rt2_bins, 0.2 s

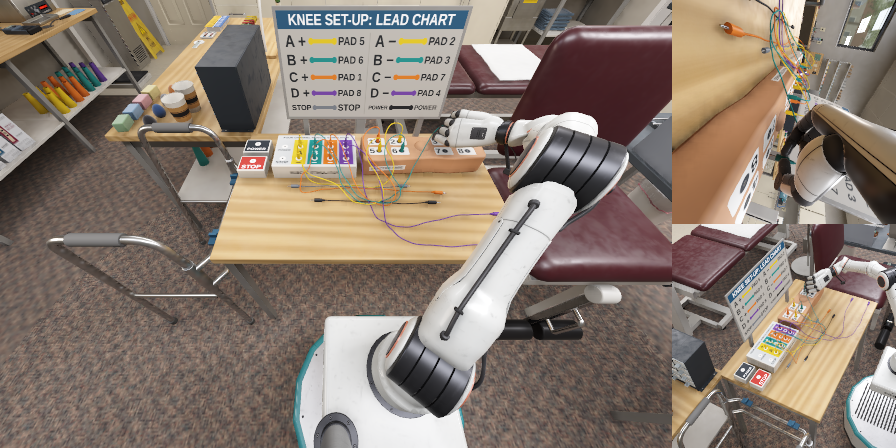R 783 -236 107, 88 10 -46, -9 100 4, 0, tips 22 54 155, 26 79 158, 9 64 89, -14 62 80, -31 60 72. Base. Head 0 54. Camera 15 155 625, 58 0 -81, 0 -100 0

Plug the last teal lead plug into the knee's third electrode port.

0 128 128 131 128 128 128 255 126 122 131 126 134 132 128 128 126 128 129 126 128 128 128 128 128 128 128 128
